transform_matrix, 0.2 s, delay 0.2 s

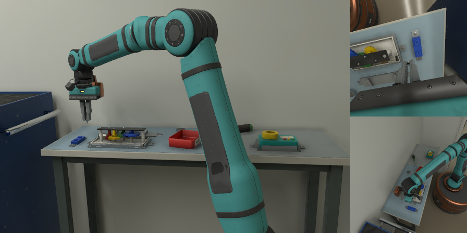R 513 581 99, 0 0 -100, 4 100 0, 8. Camera -713 104 379, 97 10 -22, 10 -99 -2
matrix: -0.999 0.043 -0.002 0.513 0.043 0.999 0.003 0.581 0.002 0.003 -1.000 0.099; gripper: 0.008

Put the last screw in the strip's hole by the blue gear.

matrix: -0.951 -0.309 -0.005 0.502 -0.309 0.951 0.002 0.526 0.004 0.003 -1.000 0.109; gripper: 0.000
